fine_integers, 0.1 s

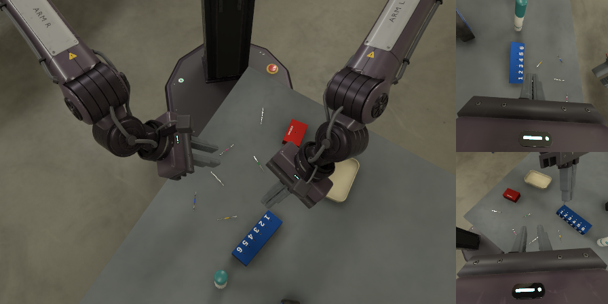R 562 -141 143, 1 71 -71, 100 -1 1, 20. L 657 -42 112, 16 -52 -84, -78 -59 21, 1. Camera 884 -172 933, -38 7 -92, 15 99 2
56157,-14066,14271,-17658,-17585,-7388,1987,65717,-4181,11183,24257,-11120,5286,87

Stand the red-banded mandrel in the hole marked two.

55334,-15373,15078,-17648,-17596,-7365,1988,67546,-4319,10542,23841,-14194,5214,0
